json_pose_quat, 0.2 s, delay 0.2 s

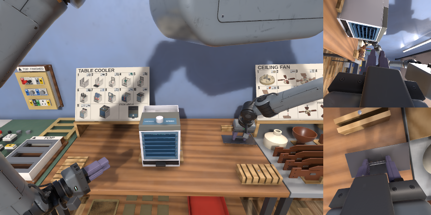R 289 -383 26, 30 -17 -94, -48 -87 0, 44. L 202 299 169, 38 -92 7, -2 7 100, 11. Base. Camera -309 277 608, 84 -32 -44, -36 -93 -3
{"right": {"position": [0.289, -0.383, 0.026], "rotation": [0.043, 0.953, -0.246, 0.169], "gripper": 0.044}, "left": {"position": [0.202, 0.299, 0.169], "rotation": [0.718, 0.669, 0.135, 0.138], "gripper": 0.011}, "base": [0.000, 0.000, 0.000]}

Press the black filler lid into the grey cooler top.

{"right": {"position": [0.290, -0.382, 0.035], "gripper": 0.030}}
